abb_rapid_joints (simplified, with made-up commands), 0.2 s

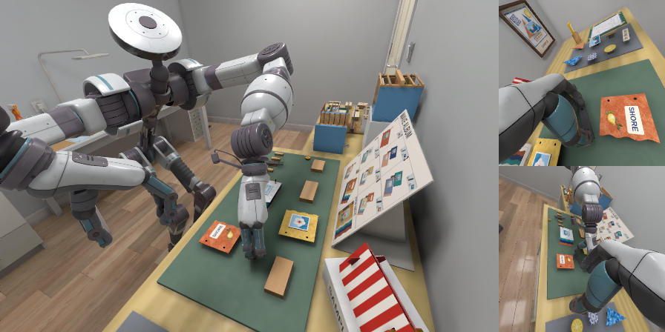R joints 130 73 -74 90 120 -86 -48, 698 -452 224, -1 0 -100, 34 94 -1, 77, tips 21 9 153, 30 107 155, 6 107 154. L joints 140 8 -111 84 86 -40 33, 795 -249 42, 0 0 -100, -65 76 0, 61, tips 20 -13 153, 30 -100 155, 6 -90 154. Torso joints 274. Camera 1048 -541 506, -54 65 -53, 80 60 -7
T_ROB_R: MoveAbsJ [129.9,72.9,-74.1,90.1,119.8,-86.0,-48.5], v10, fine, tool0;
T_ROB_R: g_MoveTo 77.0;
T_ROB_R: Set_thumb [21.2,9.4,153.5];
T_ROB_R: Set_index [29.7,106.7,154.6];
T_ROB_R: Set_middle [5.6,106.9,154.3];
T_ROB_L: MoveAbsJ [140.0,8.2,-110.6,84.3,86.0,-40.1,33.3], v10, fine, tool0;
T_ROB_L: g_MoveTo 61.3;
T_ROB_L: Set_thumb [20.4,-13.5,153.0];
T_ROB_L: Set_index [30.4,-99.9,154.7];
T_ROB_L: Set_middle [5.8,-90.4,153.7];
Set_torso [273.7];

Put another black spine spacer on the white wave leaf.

T_ROB_R: MoveAbsJ [129.8,72.9,-74.2,90.1,119.7,-85.9,-48.5], v10, fine, tool0;
T_ROB_R: g_MoveTo 77.3;
T_ROB_R: Set_thumb [21.2,9.1,153.5];
T_ROB_R: Set_index [29.8,106.2,154.7];
T_ROB_R: Set_middle [5.6,107.1,154.3];
T_ROB_L: MoveAbsJ [141.0,8.4,-109.8,84.2,87.5,-41.0,32.3], v100, fine, tool0;
T_ROB_L: g_MoveTo 46.3;
T_ROB_L: Set_thumb [21.8,-25.0,152.2];
T_ROB_L: Set_index [29.9,-91.6,154.0];
T_ROB_L: Set_middle [5.8,-90.6,153.8];
